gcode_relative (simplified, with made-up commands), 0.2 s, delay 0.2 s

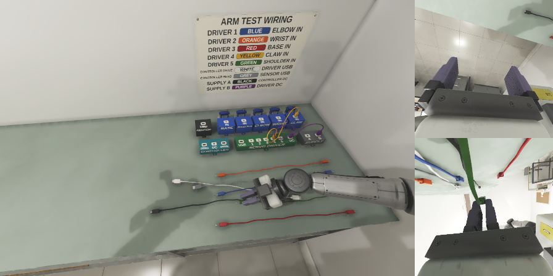R 385 -174 902, -1 86 -51, -100 -4 -5, 11. L 310 366 1218, 0 0 -100, 0 -100 0, 94. Base. Head -10 52. Camera 234 -13 1471, 61 -11 -79, -17 -98 0

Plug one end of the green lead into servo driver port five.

T1 G91 G1 X23.0 Y-29.2 Z8.2 A-9.1 B-6.9 C8.6 S0.0
